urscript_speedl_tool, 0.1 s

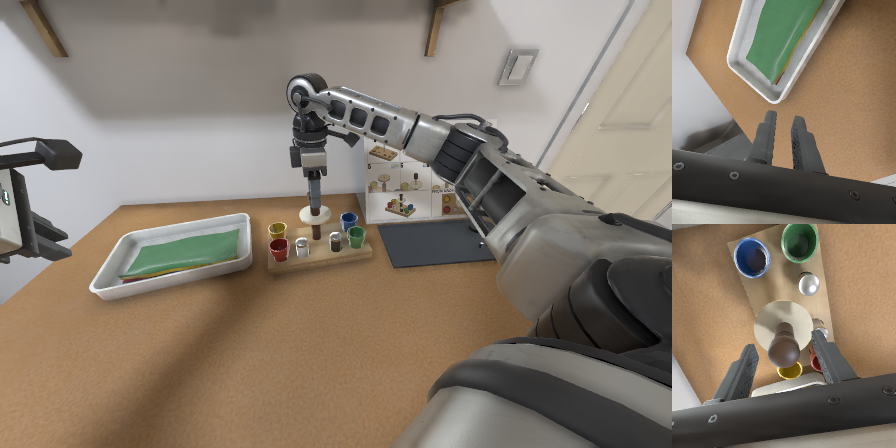R -51 270 462, -1 100 0, 19 0 -98, 60. L -389 211 228, -29 87 41, 50 50 -71, 18. Base. Head -35 38. Camera 432, 0 61 79, 100 0 0

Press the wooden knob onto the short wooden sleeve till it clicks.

speedl(in_tool([0.003, -0.004, -0.109, 0.00, 0.00, 0.00]), a=5) # right
rq_move(116) # right
speedl(in_tool([0.000, 0.000, 0.000, 0.00, 0.00, 0.00]), a=5) # left
rq_move(213) # left
set_base([0.000, 0.000, 0.00])
set_head([0.00, 0.00])
